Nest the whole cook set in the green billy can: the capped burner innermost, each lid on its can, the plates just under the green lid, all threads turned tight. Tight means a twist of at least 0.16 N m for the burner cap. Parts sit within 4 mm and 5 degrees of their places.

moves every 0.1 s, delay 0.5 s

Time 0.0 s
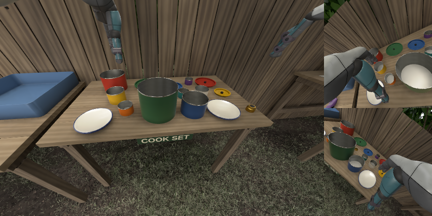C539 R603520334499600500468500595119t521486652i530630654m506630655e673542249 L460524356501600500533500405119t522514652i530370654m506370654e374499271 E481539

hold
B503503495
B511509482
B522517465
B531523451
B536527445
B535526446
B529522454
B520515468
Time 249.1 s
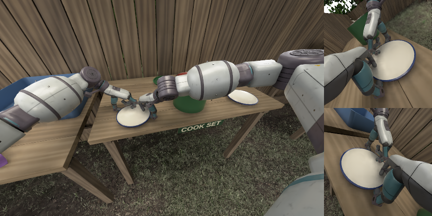C539 R477606368494600506432491573033t522521636i524594638m509554593e613533339 L446607377509600503403509478033t523479636i524406637m509446593e378563269 E472539

R499493500t503503498 L503493500502500499500t503496498
R498495501501501499500t503503498 L503496500
Rt503503498
R498498500 L503498499
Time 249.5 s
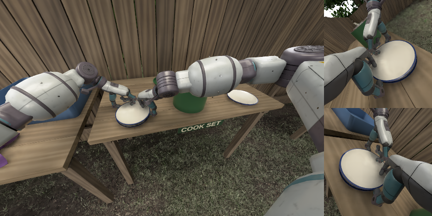C539 R477599369495599513432487572033t522521637i524594638m509554593e613530339 L446599377510599509403512478033t523479637i524406637m509446593e375561266 E472539

hold
Rt503503498 Lt503496498
hold
Ri500500501 Lt504496498
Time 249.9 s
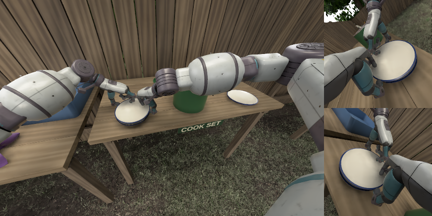C539 R477596369497599516432486572032t523521636i524594637m509554593e613529339 L446596377512599512403514479032t523478636i524406637m509446593e375561266 E472539

hold
R499497501t503504499 L505498499
R504492503501500500500 L510493501501499500500
R510485506e512497493 L516486503
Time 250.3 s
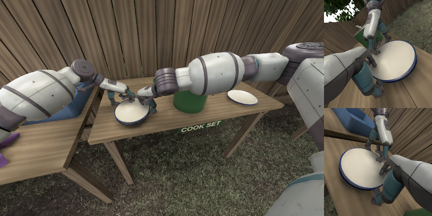C539 R477596369497599516431486572032t523522636i524594637m509554593e613529339 L446596377512599512403514479032t523478636i524406637m509446593e375561266 E472539

R518477509501499499500e519497489 L524477506502498500500
R523472511502498499500 L529471508502497500500
R526471512502498499500 L532473507502497500500
R525468514 L531467509502497500500
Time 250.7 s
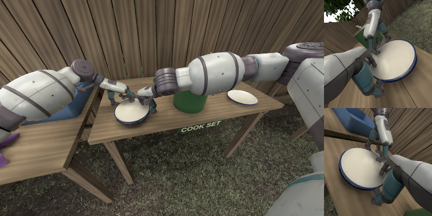C539 R478595369497599516431486571032t523522636i524594638m509554593e614528338 L446596377512599512403514479032t524478636i524406637m509446593e375561266 E472539

R525469512501499499500 L531469508502497499500t502496498e510481513
R525469512502498499500 L532468508502496499500
R525469513502498499500t504505498 L532469508502496500500t502495498
R526469513502498499500 L532469508503497500500
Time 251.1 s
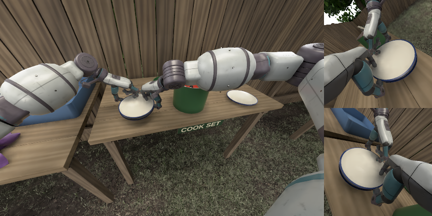C539 R487586373497598519429484569032t524522636i524594638m509554593e624527332 L455587381512598515404515477032t524478636i524406637m509446593e378556271 E472539

R526469513502498499500 L532470509503497499500
R526470513502498499500t503505498 L533470509502497499500e516480514
R527472513502498500500 L535472509502497500500e518479515
R529476514502498500500 L537474509503496500500e518481514
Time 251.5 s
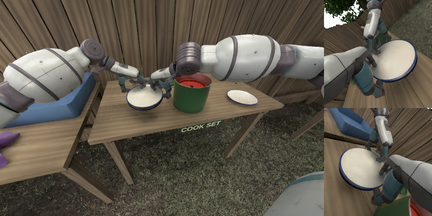C539 R498573378497598522427483566032t524521636i524594638m509554593e634526324 L466573384512598518405517473032t524478636i524406637m509446593e383548276 E472539

R532479515502498499500 L539479510503496500500e520484514
R533482515502498499500 L540481511503496500500t504495498e522485514
R533484516502498499500i499501500 L541485511503496500500e523485514
R534485516502498499500t502506498 L541485511504496499500e523485514
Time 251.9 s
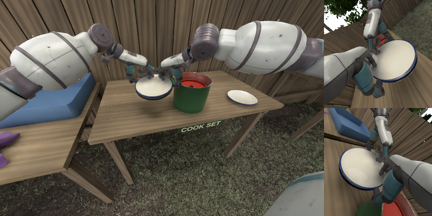C539 R511561384497597525424482562032t524522636i524594638m509554593e643527316 L478561389512597521406518470032t523478636i524406637m509446593e390541282 E472539

R534486516503498499500t503506498 L542486511504496499500t504495499e524486514
R534487516503497499500 L542487511503496500500e527485514
R535489516503497499500 L543489511503496500500e528486513
R535490516503498500500i500500499 L543490511504496500500e528485512
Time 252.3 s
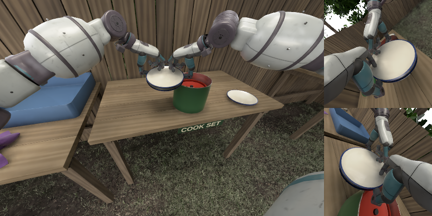C539 R525553390496596528421480558032t524522636i524594638m509554593e649530308 L492553394511596525408519467032t523478635i524406637m509446593e399535288 E472539

R534495516502498500500 L542494510504496500500e528485511
R531498515502498499500 L539497510503496500500e526478508
R521502510502499499500i500499500 L529501507502497500500e518478504
R512505506 L520504503502498499500t503494498e510484502
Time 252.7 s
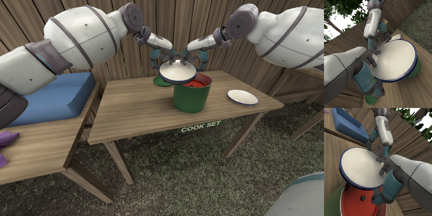C539 R541547397495595531418478553032t524522636i524595638m509554593e655533301 L508548399510595529410521463032t524478636i524406637m509446593e409529293 E472539

R504504503500500499500 L511503501e504489500
R499502501500500499500i499499501 L507502500e504489500
R498501500 L506500500500499500500e504488499
Ri499500501 Le503490499
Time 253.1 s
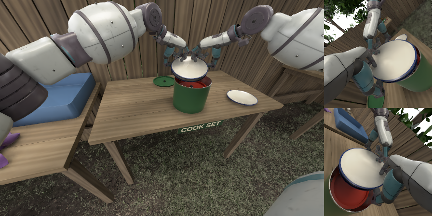C539 R556546404493594534416476549032t524522635i524595637m509554593e657537296 L523547404509594534411523460032t524478636i524406637m509446593e419523297 E472539

L506500499500499500500t503494498
L505500499
hold
Rt503506499
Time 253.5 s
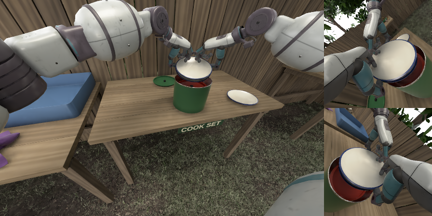C539 R559548405493593535415476547031t524522635i524594637m509554593e658537295 L526549405509593535412524459032t524478636i524406637m509446593e420519296 E472539

R497499498
hold
hold
Ri499501500
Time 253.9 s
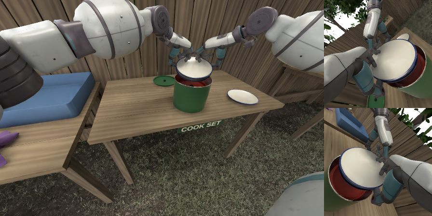C539 R560547405493593535415476547031t524522635i524593638m509554593e658537295 L526547405509593535412524459032t524478636i524406637m509446593e420516296 E472539

Lt503494498
L505499499
R498501498503500500500 L506500498503499500500
R499502496506500500500 L507501496506499500500
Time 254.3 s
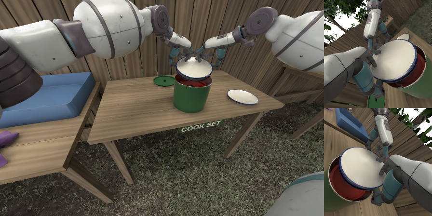C539 R560547405493593535415476548031t524522636i524594638m509554593e658537295 L526547405509593535412524459032t524478636i524406637m509446593e420517296 E472539

R500503493510501499500e509506484 L508503493511499500500
R500505491514501499500e512508479 L508505491514499500500
R499514491512501500500 L508513491511500499500
R498523494507500500500 L507523494506500499500t502494499
R497523498 L506524498503500500500e498505500
R497518500 L505519500
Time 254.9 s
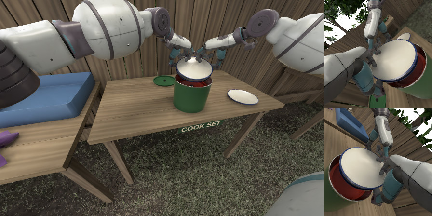C539 R560548405493591541415473546032t524522636i524594638m509554593e660539291 L527548404508591541412526460032t524478636i524406637m509446593e417516294 E472539

R497512499500501500500t503507498i500500499 L504511498
R497507498 L504508497t504494499
R497504499 L504504498
hold
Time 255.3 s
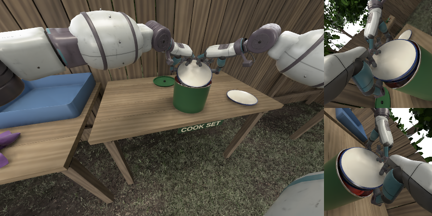C539 R561555403494584553415468541032t524522636i524594638m509554593e664544284 L528555403509584553412532464032t523478636i524406637m509446593e412518293 E472539

Ri500500501 L505500500
hold
Rt503506499 Lt504493498
hold
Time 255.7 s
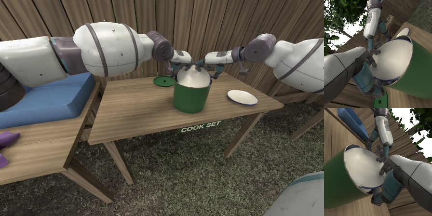C539 R561560403494584554415467542031t524523635i524594637m509554593e664544284 L528560403509584554412532464032t523478636i524406637m509446593e412520293 E472539

hold
Rt502505499
hold
hold
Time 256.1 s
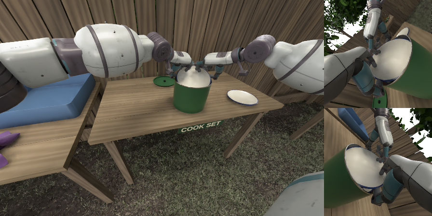C539 R561561403494584554415467542031t524523635i524594637m509554593e664544284 L528561403509584553412532464031t524478636i524406637m509446593e412520293 E472539

R515499498t502504500 L486499499t503495499
R530499498 L471499499
R524499498t500500501 L475499500t501500500e483499491
R509499499t498497501 L491498500t498504501e495497497
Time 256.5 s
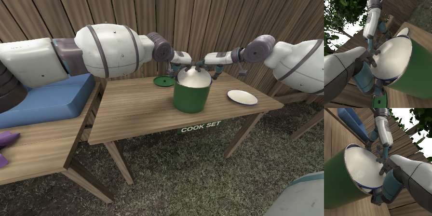C539 R561560403494584554415467542030t524523635i524594637m509554593e664544283 L528561403509584553412532464031t524477635i524406637m509446593e412520293 E472539

R501495502497500499500t498496501 L500494501497500500500t497505501e503496501
R501490503493500500500t498497500 L501489502493500500500e508493503
R500482502489500500500t499498500 L500482503490500500500
R500479502488501500500 L500480502488500500500
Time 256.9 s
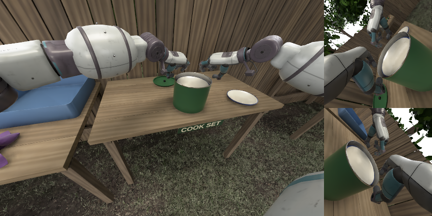C539 R569560403494584554415467542027t526527635i524594638m509554593e666547279 L520561403509584554412532464026t527473635i524406637m509446593e406521291 E472539

R499482501490500500500 L500483501490500500500
R500489501494500500500 L501489500493500501500
R501494501496500500500 L500494500
L501495500498500500500
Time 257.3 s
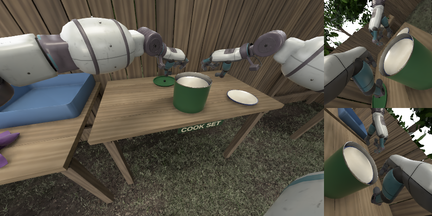C539 R570556403494589546415471545031t524523636i524594638m509554593e664545283 L520556403509588546412529462031t524477636i524406637m509446593e409518292 E472539

R499498500
hold
hold
hold
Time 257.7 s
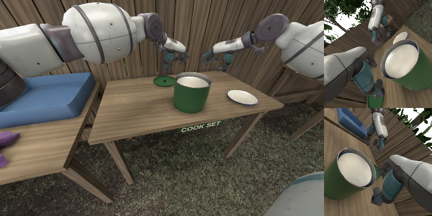C539 R570551403494593536415476548031t524523636i524594638m509554593e662542288 L520551403508593536412524459031t524477636i524406637m509446593e413517293 E472539

B500499500
B500497501
B499495501
B498492502
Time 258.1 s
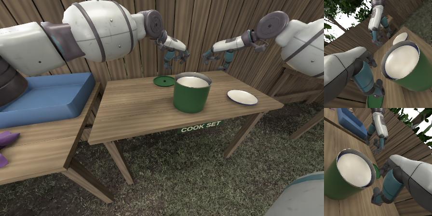C539 R570550403494593535415476548031t524523636i524594638m509554593e662541288 L520550403509593535412524459031t524477636i524406637m509446593e414517294 E472539

B498489503
B498486505
B497484505
B496482506
L500500500 B496480506
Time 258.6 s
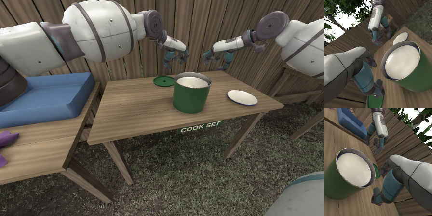C539 R570550403494593535415476548031t524523636i524594638m509554593e662541288 L520550403509593535412524459031t524477636i524406637m509446593e414517294 E472539

B496477507
B495475508
B495472509
B495470509
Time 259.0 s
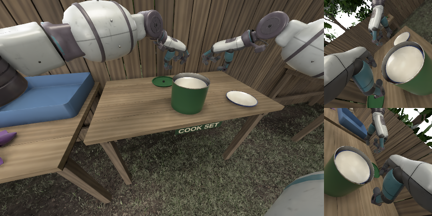C539 R570550403494593535415476548031t524523636i524594638m509554593e662541288 L520550403509593535412524459031t524477636i524406637m509446593e414517294 E472539

B494469509
B494468510
B494466511
B493464511
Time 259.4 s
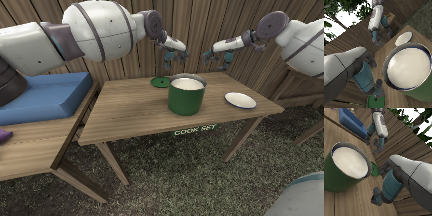C539 R570550403494593535415476548031t524523636i524594638m509554593e662541289 L520550403509593535412524459031t524477636i524406637m509446593e414517294 E472539

B493463511
B493462512
B493461512
B493461512
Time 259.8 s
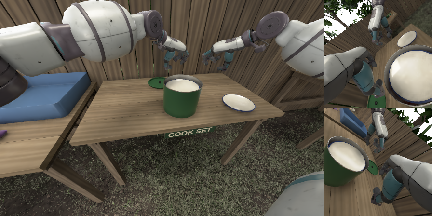C539 R570550403494593535415476548031t524523636i524594638m509554593e662542289 L520550403509593535412524459031t524477636i524406637m509446593e414517294 E472539

B493461512
B493460512
B492460512
B492460513
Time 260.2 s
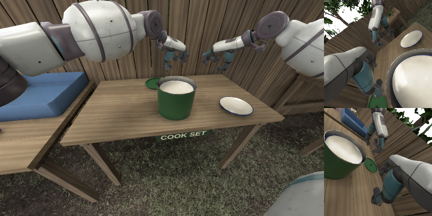C539 R570550403494593535415476548031t524523636i524594638m509554593e662541289 L520550403509593535412524459031t524477636i524406637m509446593e414517294 E472539

B493460513
B493460512
B493461512
B493463512
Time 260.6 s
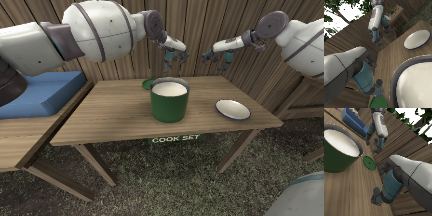C539 R570550403494593535415476548031t524523636i524594638m509554593e662541288 L520550403509593535412524459031t524477636i524406637m509446593e414517294 E472539

B493464511
B493465510
B494466511
B494467510
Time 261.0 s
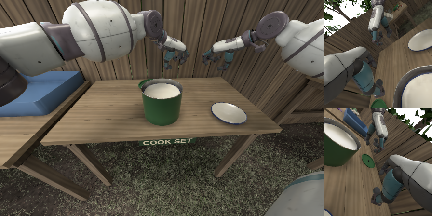C539 R570550403494593535415476548031t524523636i524594638m509554593e662541288 L520550403509593535412524459031t524477636i524406637m509446593e414517294 E472539

B494469510
R500500500 B495471509
B495473508
B495475507
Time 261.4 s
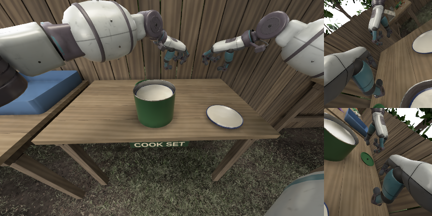C539 R570550403494593535415476548031t524523636i524594638m509554593e662542289 L520550403509593535412524459031t524477636i524406637m509446593e414517294 E472539

B496477507
B496479507
B497482506
B497485505
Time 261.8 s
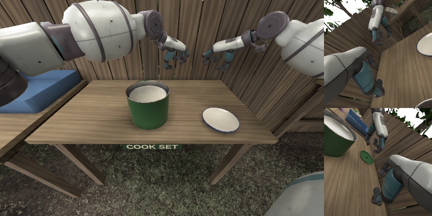C539 R570550403494593535415476548031t524523636i524594638m509554593e662542288 L520550403509593535412524459031t524477636i524406637m509446593e414517294 E472539

B498487504
B498489503
B498492502
B499495501
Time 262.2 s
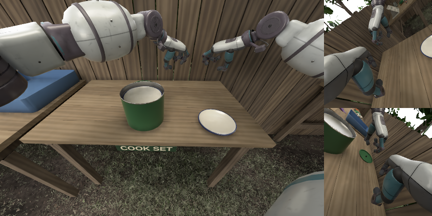C539 R570550403494593535415476548031t524523636i524594638m509554593e662541288 L520550403508593535412524459031t524477636i524406637m509446593e414517294 E472539

hold
hold
hold
hold
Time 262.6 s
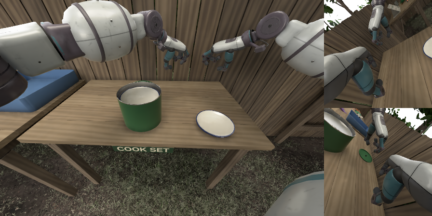C539 R570550403494593535415476548031t524523636i524594638m509554593e662541288 L520550403508593535412524459031t524477636i524406637m509446593e414517294 E472539

hold
R502507495499498500500 L504506493499498500500
R504515489497495500500 L507513485498496500500
R508524482495492500500 L511520476496494500500
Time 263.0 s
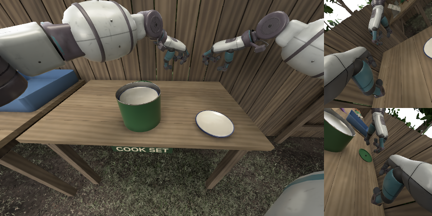C539 R570550403494593535415476548031t524523636i524594638m509554593e662542288 L520550403509593535412524459031t524477636i524406637m509446593e414517294 E472539

R511532476494489500500 L514526469495492500500e496484495
R512537473493488499500 L517530464494491500500e497481494
R512539471492487499500 L518531462493490499500e499483495
R511539471491487499500 L517533461493490499500e501488497
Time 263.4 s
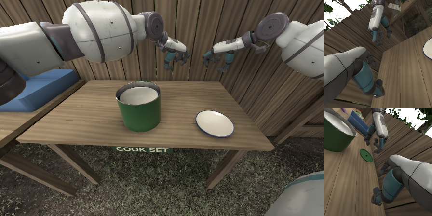C539 R570553400493594533414477545031t524523636i524594638m509554593e663543287 L522553400508594534413523456031t524477636i524406637m509446593e413516293 E472539

R511541471491487498500 L517533461493490499500e505492500
R512541471492487497500 L518533462493490499500
R512539471492488497500 L518532462494489498500
R510536473492489498500e502502493 L518533461494489498500
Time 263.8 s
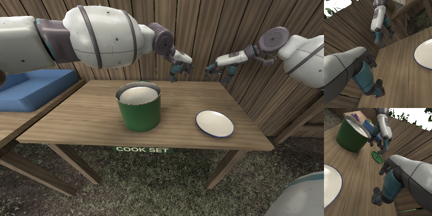C539 R575569389489597523407482531031t524523636i524594638m509554593e666547280 L528566385504596526420519443031t524477636i524406637m509446593e411509291 E472539

R508531478493490498500e502498495 L517532462494490498500
R506521485495493498500 L516531465494491498500
R503513491497496498500 L514529468494491498500
R501507495 L510519477496493498500e506511505
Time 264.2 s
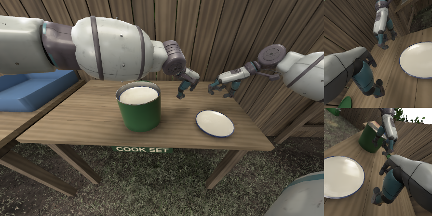C539 R580586375489599510402488515031t524523636i524594638m509554593e667550274 L535580367502598518431515429031t524477636i524406637m509446593e413508291 E472539

R501504497499499499500 L506512486498496499500
L504506493
R500500500 L502503496499499500500
L501502498
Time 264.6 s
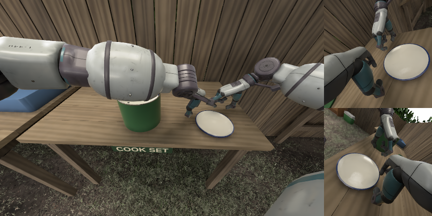C539 R582596368491600502401491505031t524523636i524594638m509554593e668551272 L542593351504599510442510419031t524477636i524406637m509446593e416515294 E472539

hold
hold
hold
hold
